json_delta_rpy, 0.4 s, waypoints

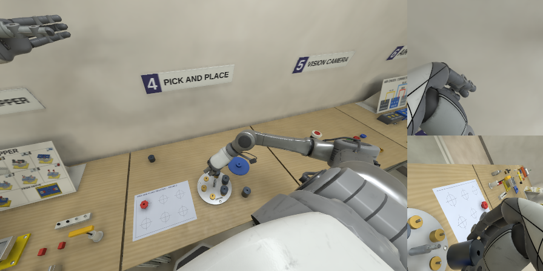R 414 -262 161, 37 4 -93, -12 99 -1, 33, tips 15 26 134, 26 76 135, 7 74 135, -11 46 60. L 695 76 713, -6 -99 9, -100 7 1, 104, tips 9 10 133, 25 -112 135, 7 -113 135, -11 -113 131. Camera 126 -41 760, 61 -35 -71, -49 -87 0

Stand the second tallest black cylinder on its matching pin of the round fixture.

{"right": {"position": {"x": -67.2, "y": 38.5, "z": -22.5}, "rotation": {"roll": 0.3, "pitch": 0.6, "yaw": 8.5}, "grip": 0.18, "thumb": {"thumb_x": -1.0, "thumb_y": 19.0, "thumb_z": -5.0}, "index": {"index_x": -1.3, "index_y": -9.8, "index_z": -2.1}, "middle": {"middle_x": -0.6, "middle_y": -9.4, "middle_z": -3.1}, "ring": {"ring_x": 0.0, "ring_y": -0.8, "ring_z": 0.7}}, "left": {"position": {"x": -0.1, "y": -0.2, "z": 0.1}, "rotation": {"roll": 0.0, "pitch": -0.1, "yaw": 0.0}}}
